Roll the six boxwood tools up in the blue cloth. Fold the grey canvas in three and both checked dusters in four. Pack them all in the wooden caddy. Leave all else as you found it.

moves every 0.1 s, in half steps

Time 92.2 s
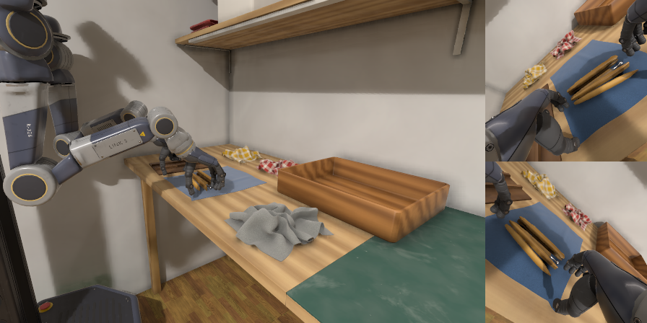C515 R474572433501600501576498564060t515509624i521584625m504584626r487585621l472587609e390550386 L442572475501600501415501447061t515491624i524415625m506415625r490459566l479461560e349550481

R498510499 L498510499
R498514499 L498512499
R498512499 L498512499
R497510501 L498510499
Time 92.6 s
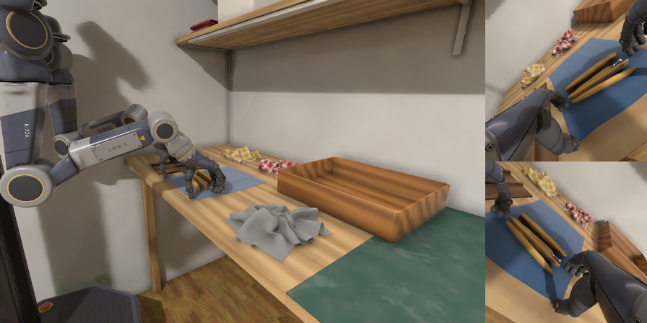C515 R474575433501600501576498564060t515509624i521584625m504584626r487585621l472587609e389550384 L442575475501600501415501447061t515491624i524415625m506415625r490459566l479461560e348550481

hold
R498502499
Rt501500501
L500500500
Rt501502501i500498500m500498500r500498500l500498500 Lt500498500i500502500m500502500
Rt501505500r500494500l500494500 Lt500495500
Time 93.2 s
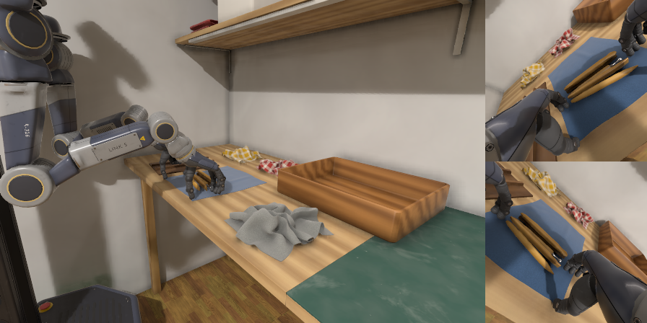C515 R474575433501600501576499565059t514510625i521583625m504584626r487584621l472586609e389550384 L442575475501600501415501447059t515491624i523416625m506416625r490459566l479461560e348550481

Rt501511499i500495500m500497499 Lt500490500i500505500m500504500r500500498l500500498
Rt501516498i500494499m500497499 Lt500499500i500501500m500501500r500501500l500501500
Rt501515498i500493499m500496499r500497500l500497500 Lt499500500i500502500m500502500r500500501
Rt500495500i500501500m500499500r500502500l500502500 Lt500502500l500500501
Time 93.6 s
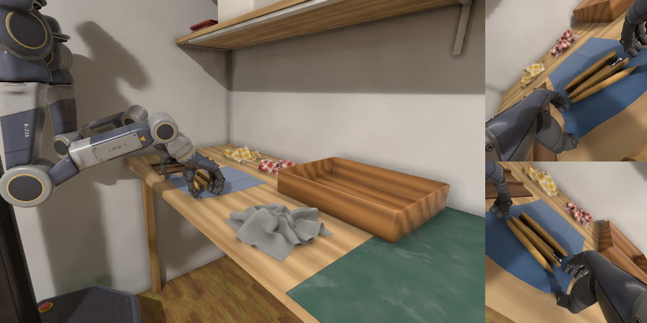C515 R474575433501600501576499565039t515524623i521576625m504580624r487578621l472580609e389550384 L443575475501600501415501447053t515487624i523419625m506419625r490460566l479461559e348550481

Rt500489502m500500501 Lt500501500
Rt500486502
Rt500489501
Rt500491500
